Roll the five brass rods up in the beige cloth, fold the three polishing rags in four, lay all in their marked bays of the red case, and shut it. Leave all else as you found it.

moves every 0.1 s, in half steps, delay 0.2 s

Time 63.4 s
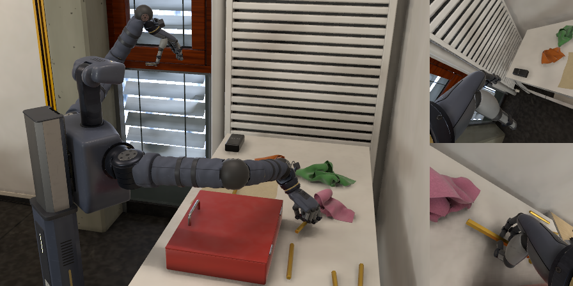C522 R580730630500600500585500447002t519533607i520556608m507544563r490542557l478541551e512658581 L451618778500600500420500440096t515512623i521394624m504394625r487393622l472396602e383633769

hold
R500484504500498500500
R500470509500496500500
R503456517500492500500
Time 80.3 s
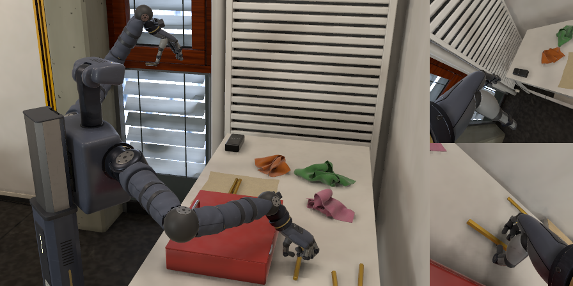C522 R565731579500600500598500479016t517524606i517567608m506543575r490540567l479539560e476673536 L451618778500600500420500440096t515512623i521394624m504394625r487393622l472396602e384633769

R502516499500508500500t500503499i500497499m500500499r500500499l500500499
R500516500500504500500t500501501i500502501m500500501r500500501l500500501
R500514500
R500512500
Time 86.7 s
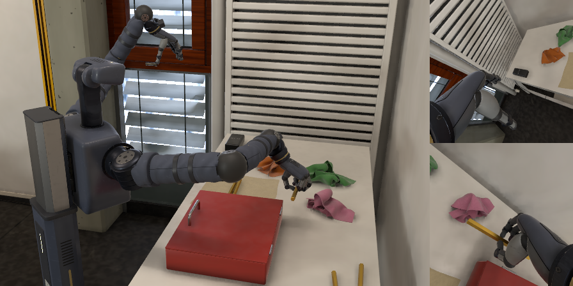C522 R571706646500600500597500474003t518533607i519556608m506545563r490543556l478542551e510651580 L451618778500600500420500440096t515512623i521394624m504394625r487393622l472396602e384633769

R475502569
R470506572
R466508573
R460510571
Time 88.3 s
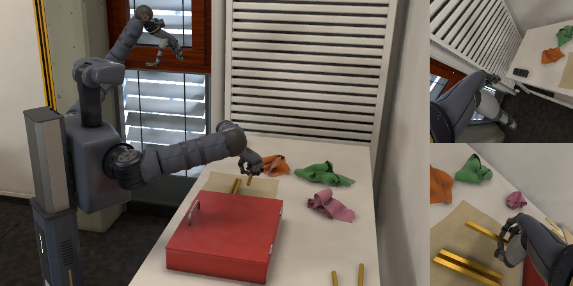C522 R533717697500600500597500474003t517533607i520556608m506545563r490543556l478542551e512650624 L451618778500600500420500440096t515512623i521394624m504394625r487393622l472396602e384633769

R445520520
R456520516
R471520510
R481522504
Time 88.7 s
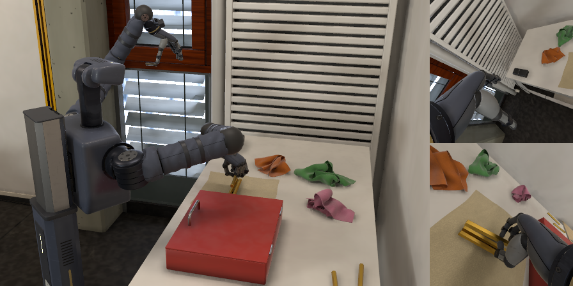C522 R519722702500600500597500474003t517533607i520556608m506545563r490543556l478542551e510653633 L451618778500600500420500440096t515512623i521394624m504394625r487393622l472396602e384633769

R488522502
R492520502
R496518500
R497514499
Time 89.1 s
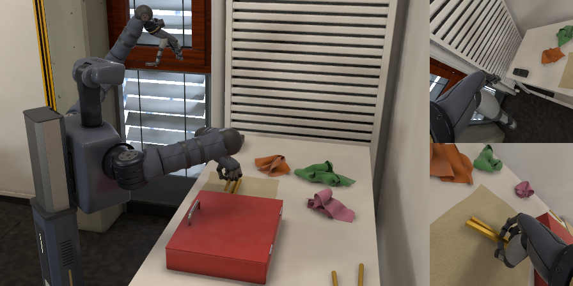C522 R514727704500600500597500474003t517533607i520556608m506545563r490543556l478542551e510655636 L451618778500600500420500440096t515512623i521394624m504394625r487393622l472396602e384633769

R497508499
R500502500
hold
hold
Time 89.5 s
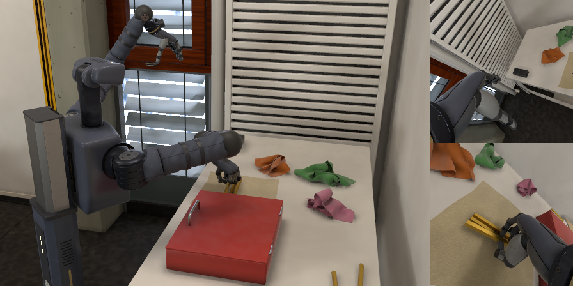C522 R513730704500600500597500474003t517533607i520556608m506545563r490543556l478542551e509657637 L451618778500600500420500440096t515512623i521394624m504394625r487393622l472396602e384633769

hold
R500500500
R500502500
R499504498t500502498
R499506498
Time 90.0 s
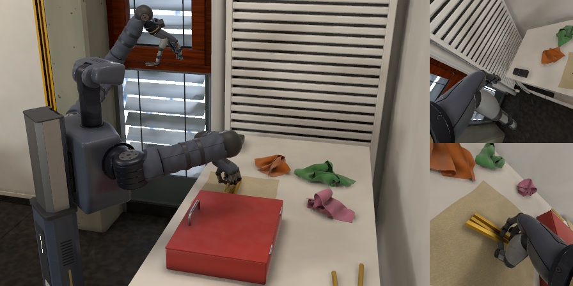C522 R514731704500600500597500474003t517533607i520556608m506545563r490543556l478542551e509657637 L451618778500600500420500440096t515512623i521394624m504394625r487393622l472396602e384633769

R500506500
R498506501
R498504501
R499504498
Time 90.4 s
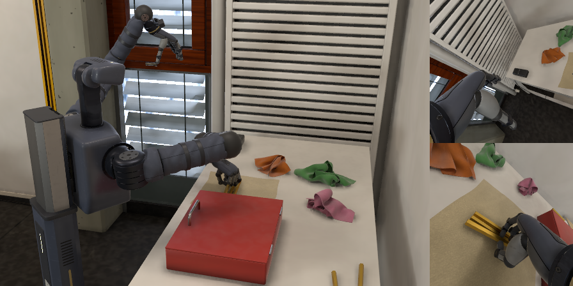C522 R514732704500600500597500474003t518533607i520556608m506545563r490543556l478542551e509658637 L451618778500600500420500440096t515512623i521394624m504394625r487393622l472396602e384633769

hold
hold
R500500500t500503497i500495497
hold
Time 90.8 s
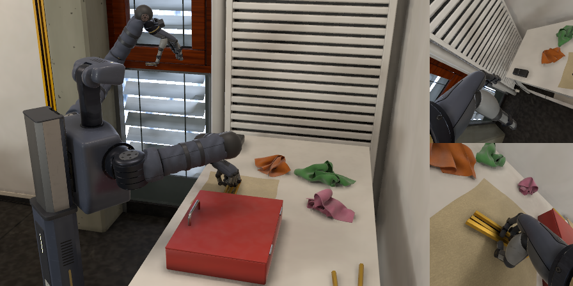C522 R513733704500600500597500474003t518533607i520555608m506545563r490543556l478542551e510659637 L451618778500600500420500440096t515512623i521394624m504394625r487393622l472396602e384633769

hold
hold
hold
R500500500t500502499i500496497
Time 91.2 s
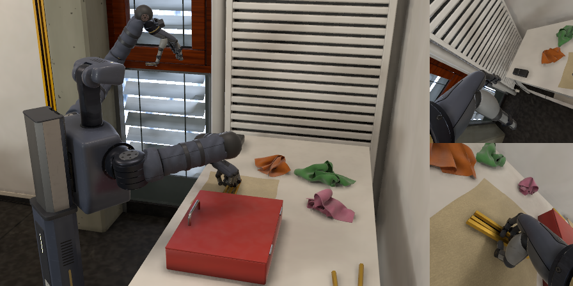C522 R513733704500600500597500474002t518533606i519556608m506545563r490543556l478542551e509659637 L451618778500600500420500440096t515512623i521394624m504394625r487393622l472396602e384633769

Rt500501499i500498499
Rt500499500i500501500
Rt500497500i500502500
Rt500496501i500504500
Rt500496500i500505500
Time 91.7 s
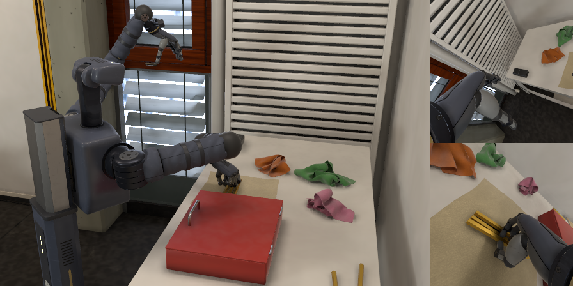C522 R513733704500600500597500474003t518532607i519556608m506545563r490543556l478542551e509659637 L451618778500600500420500440096t515512623i521394624m504394625r487393622l472396602e384633769

Rt500498499i499507500m500499505r500498503l501498502
Rt500500499m500498507r500499503l500499503
Rm500498508r500498507l501498506
Ri499501500m500500506r500499504l500500504
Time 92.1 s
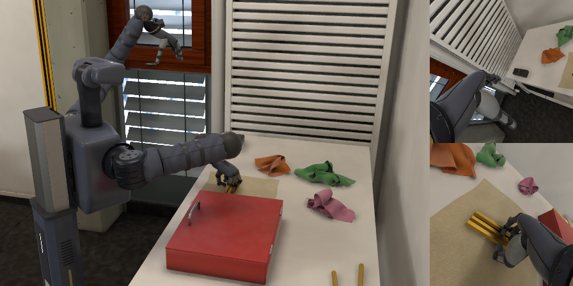C522 R514733704500600500597500474010t518528607i519562608m506544564r490543556l478541551e509659637 L451618778500600500420500440096t515512623i521394624m504394625r487393622l472396602e384633769

Rm500501504r500500502
Rm500501503r500500502l500500502
hold
hold
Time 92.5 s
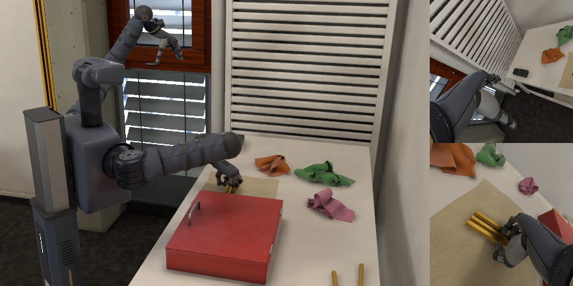C522 R514733704500600500597500474010t518529606i518565608m506543572r490541562l478540557e509659637 L451618778500600500420500440096t515512623i521394624m504394625r487393622l472396602e384633769

R500494500r500500502l500500501
R500486500
R499480498l501500501
R499476498r500499501
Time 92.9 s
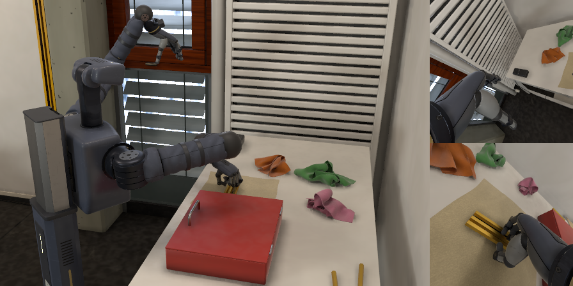C522 R514732704500600500597500474010t518529606i518565608m506543574r490541564l478540558e509659637 L451618778500600500420500440096t515512623i521394624m504394625r487393622l472396602e384633769

R500474500l501499501
R500474500
R500480500
R500486500
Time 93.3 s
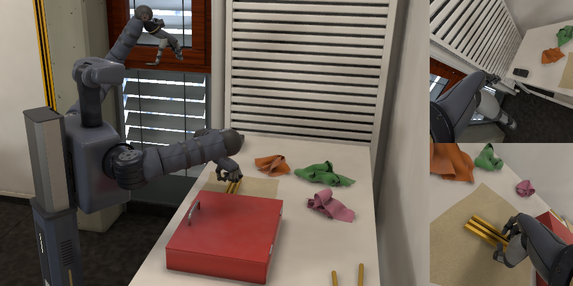C522 R513727704500600500597500474010t518529606i518565608m506543574r490540566l479539560e509656636 L451618778500600500420500440096t515512623i521394624m504394625r487393622l472396602e384633769

R500492500
hold
hold
R507484489t499498500i500503500
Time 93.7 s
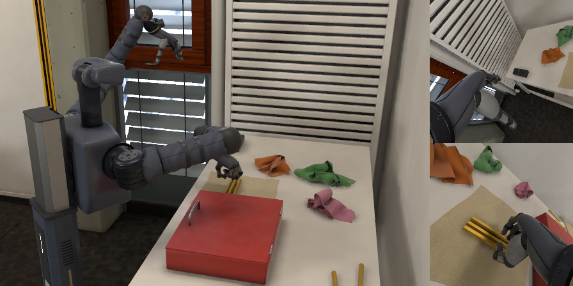C522 R513725704500600500597500474010t518529606i518565608m506543574r490540566l479539560e509654636 L451618778500600500420500440096t515512623i521394624m504394625r487393622l472396602e384633769

R518466476
R527450459
R534438446t500499500
R536434442
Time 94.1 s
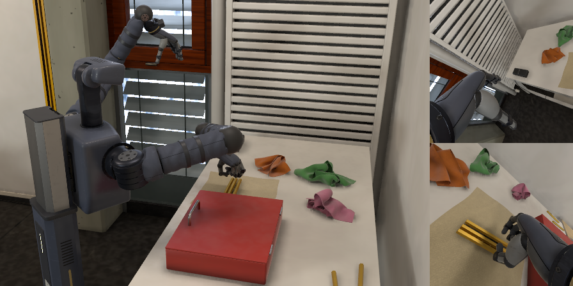C522 R516720700500600500597500474013t517527606i518567608m506543574r490540566l479539560e510652633 L451618778500600500420500440096t515512623i521394624m504394625r487393622l472396602e384633769

R537440440
R536450438 L500500500
R537460435
R537474433
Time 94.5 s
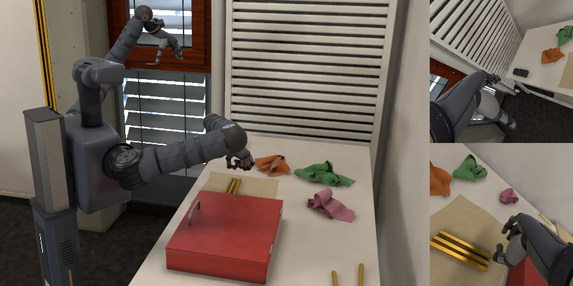C522 R524706687500600500597500474014t517526606i518568608m506543574r490540566l479539560e512645617 L451618778500600500420500440096t515512623i521394624m504394625r487393622l472396602e384633769

R535488429e497496426
R535496425
R535498420500498500500
R535500413
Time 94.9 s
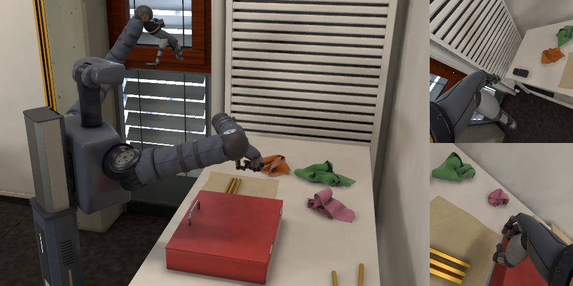C522 R532701672500600500597500474014t517526606i518568608m506543574r490540566l479539560e512643600 L451618778500600500420500440096t515512623i521394624m504394625r487393622l472396602e384633769

R535502408
R534502407500498500500
R533500405
R534500402498498501500
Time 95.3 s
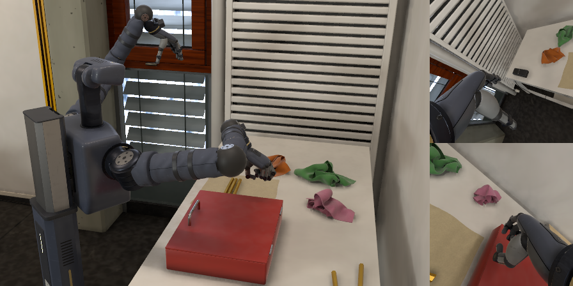C522 R540701653500600501597500475014t517526606i518568608m506543574r490540566l479539560e509647580 L451618778500600500420500440096t515512623i521394624m504394625r487393622l472396602e384633769

R533502401
R533502401499498498500
R533500401
R531500402500498500500
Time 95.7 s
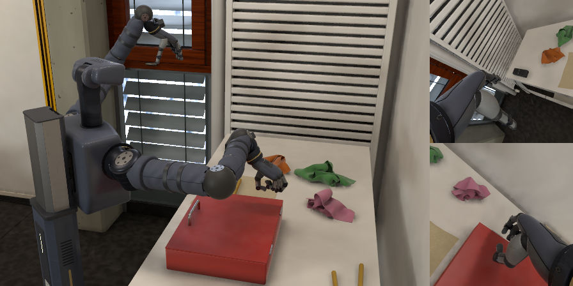C522 R547702631499600500597501477014t517526606i518568608m506543574r490540566l479539560e501655561 L451618778500600500420500440096t515512623i521394624m504394625r487393622l472396602e384633769

R532502403500498500500
R531502406
R532502410500498500500
R532502415
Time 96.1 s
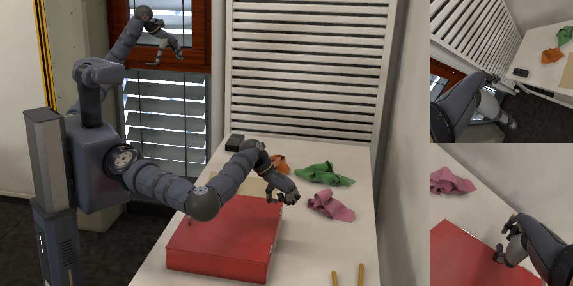C522 R554702609500600500598500479014t517526606i518568608m506543574r490540566l479539560e490664546 L451618778500600500420500440096t515512623i521394624m504394625r487393622l472396602e384633769

R531502418499498498500
R531502425e474524483
R531504429e480522489
R531508434500498500500
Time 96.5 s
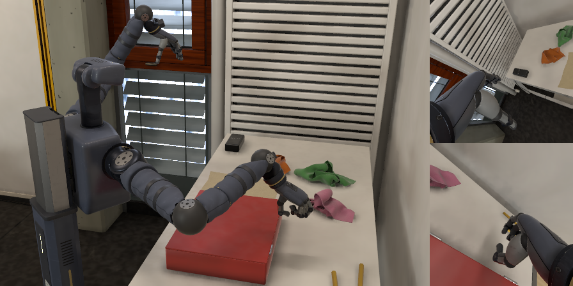C522 R561702590500600500598500480014t517526606i518568608m506543574r490540566l479539560e482670539 L451618778500600500420500440096t515512623i521394624m504394625r487393622l472396602e384633769

R532512435
R529520435
R529522437
R530526439499498498500
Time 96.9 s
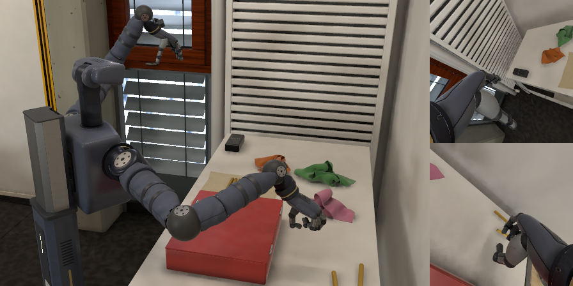C522 R568705575500600500598500481014t517526606i518568608m506543574r490540566l479539560e478673537 L451618778500600500420500440096t515512623i521394624m504394625r487393622l472396602e384633769

R529528442
R528534445e501508502
R529536446
R529536449500498500500
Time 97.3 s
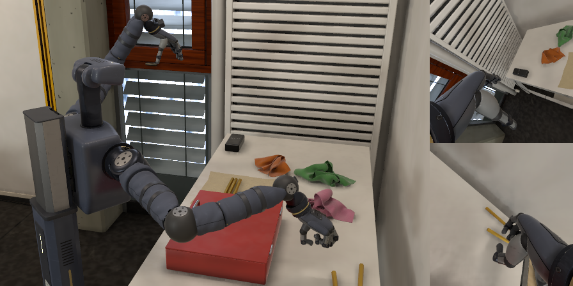C522 R575711562500600500598500482014t517526606i518568608m506543574r490540566l479539560e477673536 L451618778500600500420500440096t515512623i521394624m504394625r487393622l472396602e384633769

R527540450
R528542452
R528540456
R521532465
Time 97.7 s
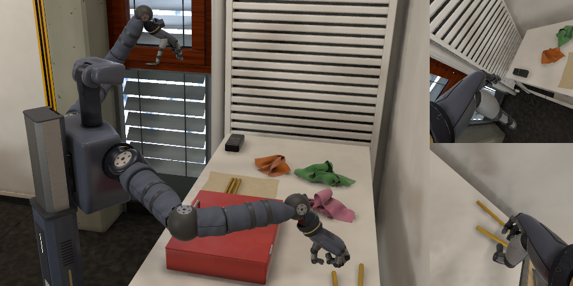C522 R581720550499600500599501483014t517526606i518568608m506543574r490540566l479539560e478673537 L451618778500600500420500440096t515512623i521394624m504394625r487393622l472396602e384633769

R514522476
R506512487499498498500
hold
hold
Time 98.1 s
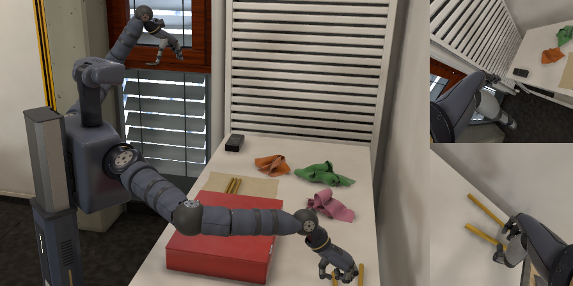C522 R585726544499600500599501484014t517526606i518568608m506543574r490540566l479539560e482671539 L451618778500600500420500440096t515512623i521394624m504394625r487393622l472396602e384633769

hold
hold
hold
R501500502
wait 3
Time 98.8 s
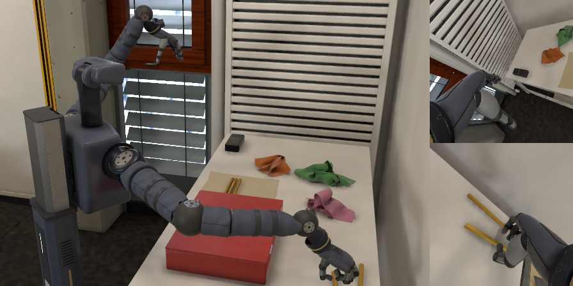C522 R586726544500600500599500484014t517526606i518568608m506543574r490540566l479539560e482671539 L451618778500600500420500440096t515512623i521394624m504394625r487393622l472396602e384633769

R500506500
R502514499
R503522501
R503528501500498500500
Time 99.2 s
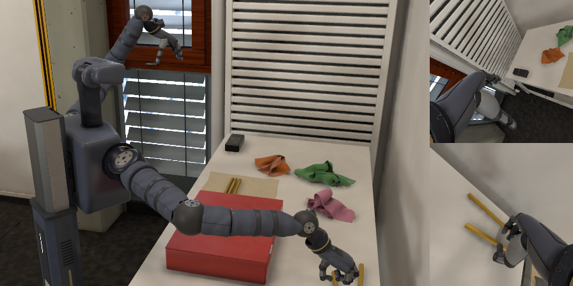C522 R586727544500600500599500484014t517526606i518568608m506543574r490540566l479539560e482671540 L451618778500600500420500440096t515512623i521394624m504394625r487393622l472396602e384633769

R502526499
R502522499
R500518500
R500514500
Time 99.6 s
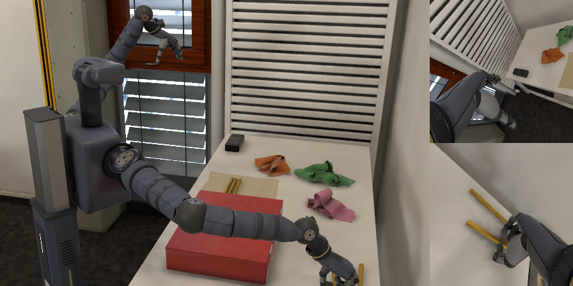C522 R586733544500600500599500485014t517526606i518568608m506543574r490540566l479539560e483670541 L451618778500600500420500440096t515512623i521394624m504394625r487393622l472396602e384633769

R500512500
R500510500
R500508500
R500504500
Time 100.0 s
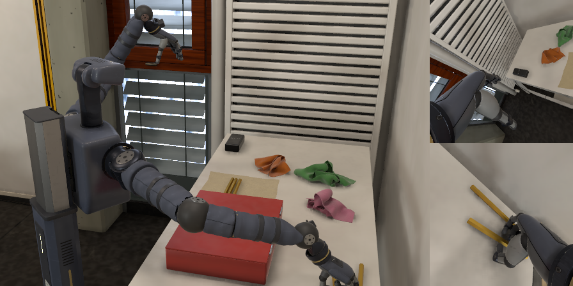C522 R587736544500600500599500485014t517526606i518568608m506543574r490540566l479539560e484669541 L451618778500600500420500440096t515512623i521394624m504394625r487393622l472396602e384633769

hold
hold
Rt500505500i500495500
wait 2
Rt500498500i500496501
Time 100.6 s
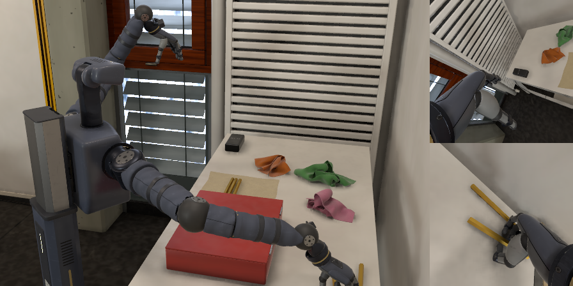C522 R587737544500600500599500485013t517527606i518567607m506543574r490540566l479539560e485669541 L451618778500600500420500440096t515512623i521394624m504394625r487393622l472396602e384633769

Ri500496501
Ri501495500
Ri501495500
Rt500499500i501495500
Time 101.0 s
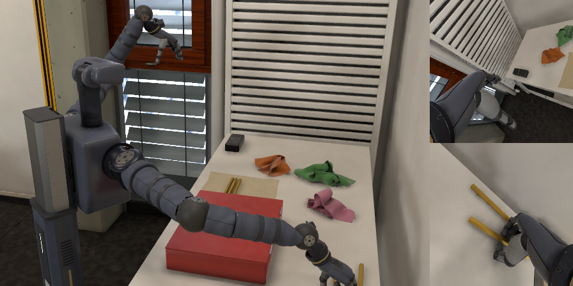C522 R587737544500600500599500485009t517529606i518561608m506543574r490540566l479539560e485669541 L451618778500600500420500440096t515512623i521394624m504394625r487393622l472396602e384633769

Rt500501500i499500500
Rt500503499i500499499l500500499
Rt500505498i500497498m500500497r500500497l500500498
Rt501506498i501496498l501500497
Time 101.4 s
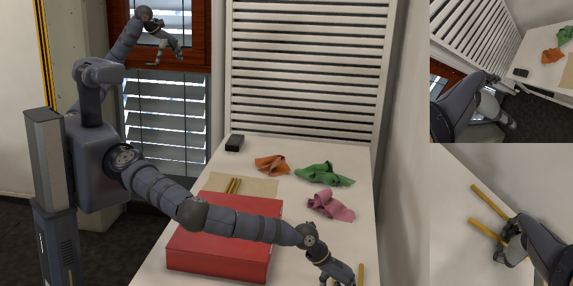C522 R587737544500600500599500485008t517527606i519557608m506543574r490540566l479539560e485669541 L451618778500600500420500440096t515512623i521394624m504394625r487393622l472396602e384633769

Ri501496498m500500497r500500497
Rt501505498i501494498m500500497r500500497l501501497
Rt500504498m500500497r500500497
R500500500m500500497r500500497l500500498
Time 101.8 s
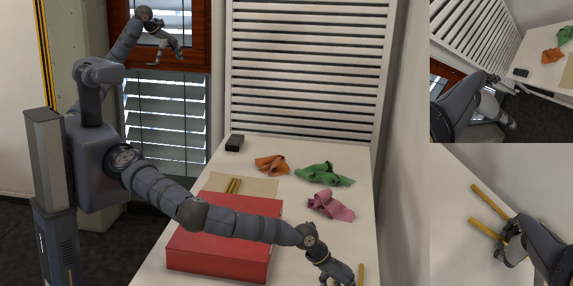C522 R586737543500600500599500485003t518532606i519557607m506544571r490540563l479539557e485669541 L451618778500600500420500440096t515512623i521394624m504394625r487393622l472396602e384633769

R500500500m500500497r500500497l500500498
R500500500
R500496500m500500497r500501497l500501498
R500492500
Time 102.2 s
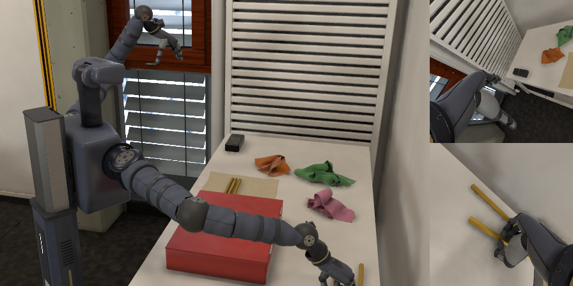C522 R586736544500600500599500485002t518533606i518557608m507544568r490540560l479539554e485669541 L451618778500600500420500440096t515512623i521394624m504394625r487393622l472396602e384633769

R500488500
R500484500t499502498i501493496m500501498r499501499l500501499
R500478500
R500476500
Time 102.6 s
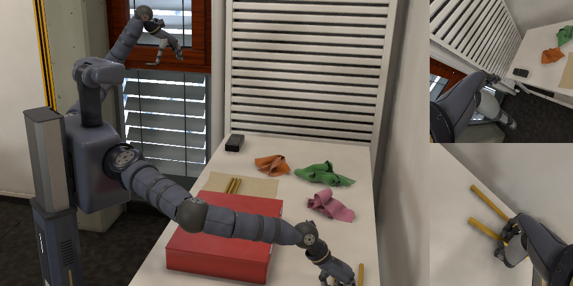C522 R586735543500600500599500485002t518533606i518557608m507544565r490541557l479540552e484670541 L451618778500600500420500440096t515512623i521394624m504394625r487393622l472396602e384633769

R501476502r500502499l500501499
R501480502
R500488500
hold
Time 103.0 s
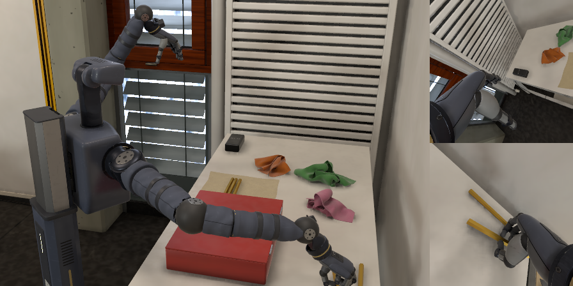C522 R586731543500600500599500485002t518533606i518557608m507545563r490542557l478541552e483670540 L451618778500600500420500440096t515512623i521394624m504394625r487393622l472396602e384633769

R498496501
hold
hold
R499488505i502492495
R500474512
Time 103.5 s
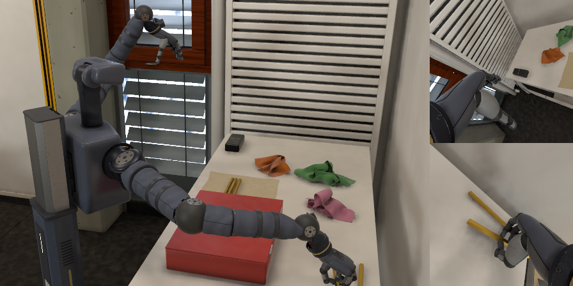C522 R586729544500600500599500485002t518533606i518557608m507545563r490543556l478542551e483670540 L451618778500600500420500440096t515512623i521394624m504394625r487393622l472396602e384633769

R499460522
R498452529500502500500
R497450534
R498452536500502500500
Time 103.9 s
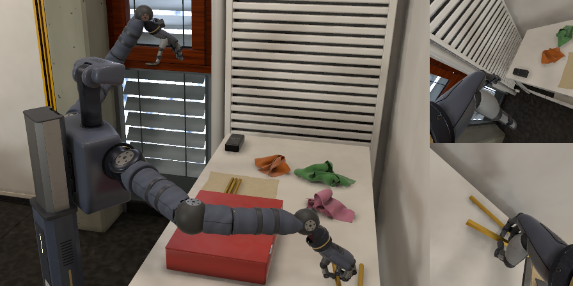C522 R586725546500600500599500485002t518533606i519557608m507545563r490543556l478542551e483670540 L451618778500600500420500440096t515512623i521394624m504394625r487393622l472396602e384633769

R497458539
R496464541500502500500
R495474544
R497482548500502500500
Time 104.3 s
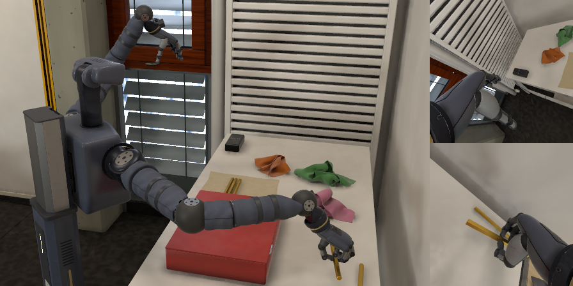C522 R586715554500600500599500484002t518533606i519557608m507545563r490543556l478542551e483669540 L451618778500600500420500440096t515512623i521394624m504394625r487393622l472396602e384633769

R495488551501502502500
R495488556501502502500
R495490560
R493490564500502500500
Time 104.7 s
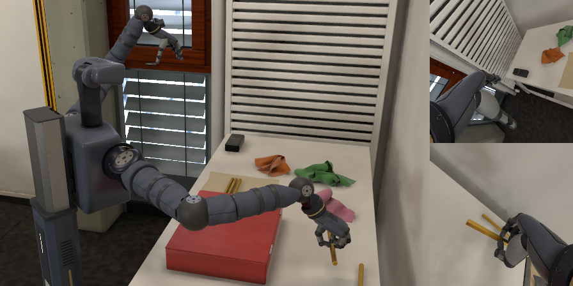C522 R585711564500600500598500482002t518533606i519557608m507545563r490543556l478542551e485668542 L451618778500600500420500440096t515512623i521394624m504394625r487393622l472396602e384633769

R492492567
R492492574
R491492577500502500500
R492492578
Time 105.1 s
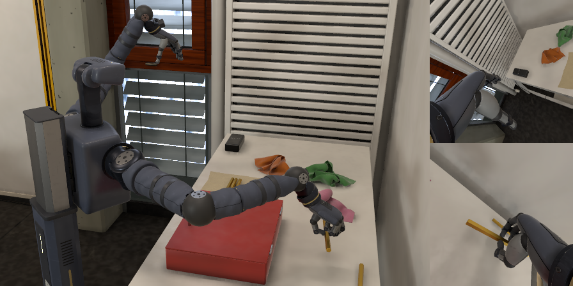C522 R584709578500600500598500481002t518533606i519557608m507545563r490543556l478542551e488666544 L451618778500600500420500440096t515512623i521394624m504394625r487393622l472396602e384633769

R490492579
R488492580500502500500
R488494583
R487494586
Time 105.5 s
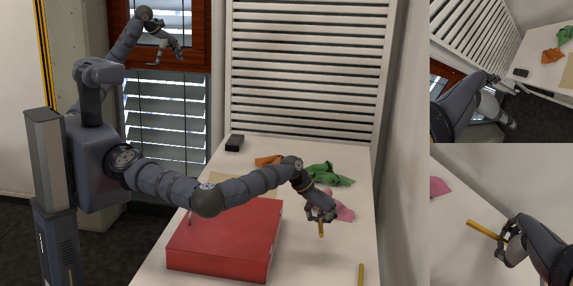C522 R582708596500600500598500480002t518533606i519557608m507545563r490543556l478542551e494663550 L451618778500600500420500440096t515512623i521394624m504394625r487393622l472396602e384633769

R487494586e529476543
R486494584500502500500t500501499
R483494583
R481496584500502500500
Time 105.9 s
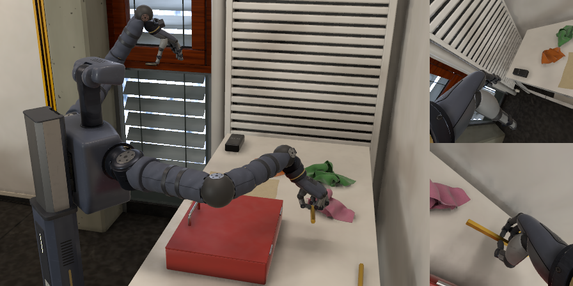C522 R579707614500600500598500479002t518533606i519557608m507545563r490543556l478542551e501659559 L451618778500600500420500440096t515512623i521394624m504394625r487393622l472396602e384633769

R482496582
R481496580
R480496578501502502500
R479496576
